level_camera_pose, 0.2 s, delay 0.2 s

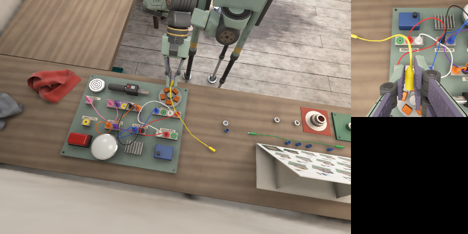R 8 527 332, -8 84 -54, -99 0 15, 11. Base. Camera 772, 4 94 35, 100 -4 0
R502632333492584446401500515011 B500500500

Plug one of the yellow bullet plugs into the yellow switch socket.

R474637332491578438401500515009
